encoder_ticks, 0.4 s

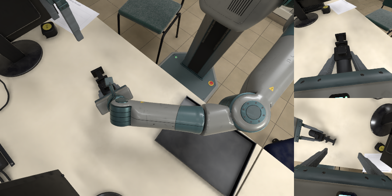R joints 107 51 -96 92 -79 97 -139, 629 -357 251, 0 0 -100, 0 -100 0, 128. L joints 75 7 -85 61 -66 60 -63, 664 -170 43, -18 -67 -71, -97 26 0, 60. Torso joints 594. Camera 751 116 633, -28 -20 -94, -67 74 4
3268,2627,961,3097,1150,3155,471,128,2897,2126,1082,2742,1296,2733,1327,60,594

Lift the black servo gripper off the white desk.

3268,2618,964,3109,1154,3154,481,122,2906,2131,1083,2754,1297,2737,1340,50,594
